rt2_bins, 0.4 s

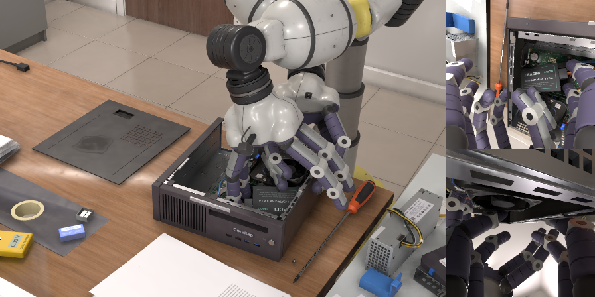R 896 369 105, 73 47 -50, -56 83 -5, 49, tips 29 -40 235, 29 35 234, -29 38 235, -29 -38 234. L 940 367 83, -14 34 -93, 24 -90 -36, 201, tips 29 112 236, 29 -115 234, -29 -115 235, -29 117 234. Camera 1924 924 930, -67 -50 -55, -61 79 2

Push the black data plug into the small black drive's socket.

0 128 128 128 128 128 128 212 128 129 127 128 130 129 128 128 128 128 128 128 128 128 128 126 128 127 19 128 130 127 128 128 128 128 128 128 128 128 128
